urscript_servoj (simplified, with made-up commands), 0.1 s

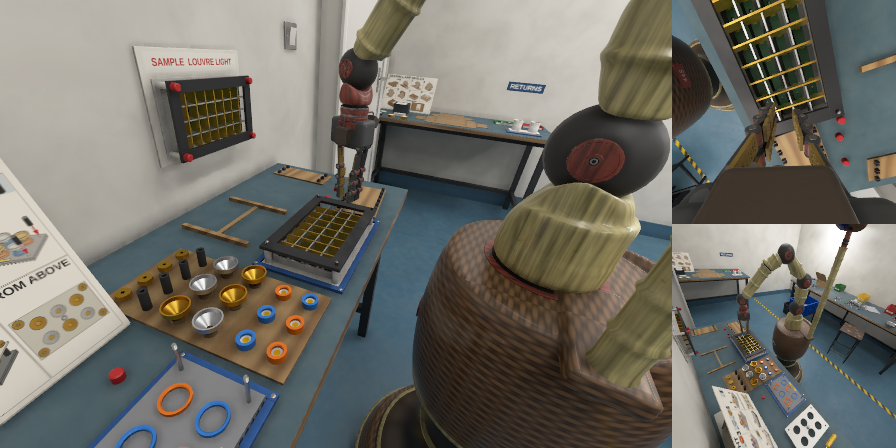R joints 14 -2 39 106 1 37 -97, 459 -98 103, -1 2 -100, 99 -13 -1, 26. Torso joints 136. Base. Camera 149 530 412, 41 -76 -50, -86 -50 7
servoj([0.2368, -0.0319, 0.6891, 1.8541, 0.0254, 0.6391, -1.6978])
rq_move(204)
set_torso([0.136])
set_base([0.000, 0.000, 0.0000])

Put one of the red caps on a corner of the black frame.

servoj([0.2876, 0.0584, 0.6642, 1.7463, 0.0149, 0.6656, -1.5828])
